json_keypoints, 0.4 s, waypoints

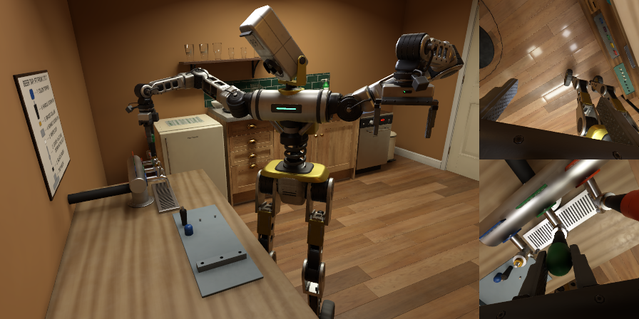R 195 -596 297, 0 0 -100, -92 -39 0, 31. L 330 374 423, 0 0 -100, 0 -100 0, 110. Base. Camera 1198 307 641, -85 -40 -34, -41 91 -5
{"right": {"points": [194.7, -596.2, 417.2, 218.3, -585.8, 297.2, 171.8, -605.8, 297.1]}, "left": {"points": [330.5, 373.6, 543.2, 330.5, 308.5, 423.2, 330.4, 438.5, 423.1]}, "base": [0.0, 0.0, 0.000]}

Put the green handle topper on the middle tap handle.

{"right": {"points": [194.5, -596.0, 413.6, 223.1, -583.5, 293.7, 166.5, -607.8, 293.5]}, "left": {"points": [330.5, 373.7, 543.1, 330.6, 308.6, 423.1, 330.5, 438.6, 423.1]}}
